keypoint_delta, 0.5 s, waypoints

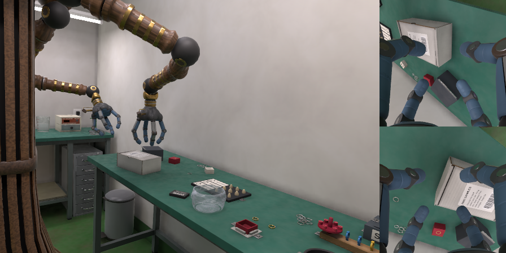R -195 266 1426, 1 100 0, -42 1 91, 80, tips 0 -50 179, 50 0 178, 0 50 179, -50 0 179. L -463 256 1647, 51 77 -39, -86 48 -18, 80, tips 0 50 179, 50 0 179, 0 -50 179, -50 0 179. Base. Camera 1270, 1 12 99, 100 -6 0

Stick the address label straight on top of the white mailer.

R438545589485497485539500511t500500500i500500500m500500500r500500500 L500500501496503499503499500t500500500i500500500m500500500r500500500
